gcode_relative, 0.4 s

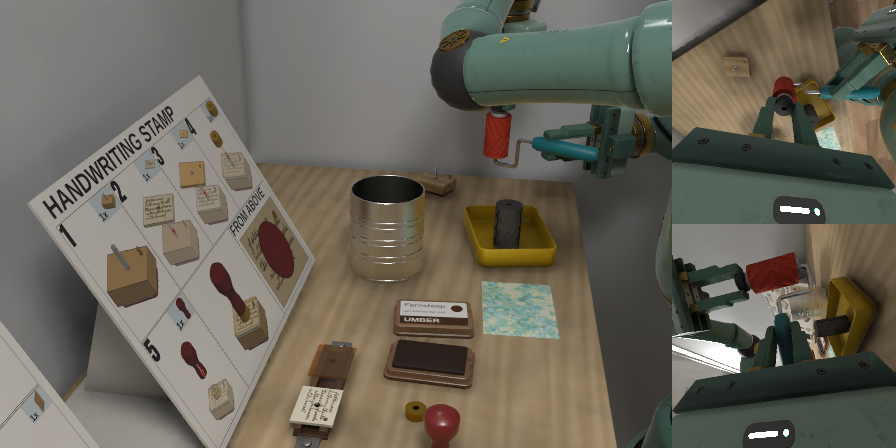R 347 -100 946, 64 77 1, 2 0 -100, 21. L 433 -97 1005, 1 0 -100, -97 26 -1, 25. Base. Camera -19 1025 1361, 50 -75 -43, -83 -55 -1

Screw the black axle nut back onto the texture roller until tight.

T1 G91 G1 X0.0 Y0.0 Z0.0 A0.0 B0.0 C0.0 S0.1
T2 G91 G1 X-0.1 Y0.6 Z0.0 A0.0 B-0.1 C47.0 S39.6
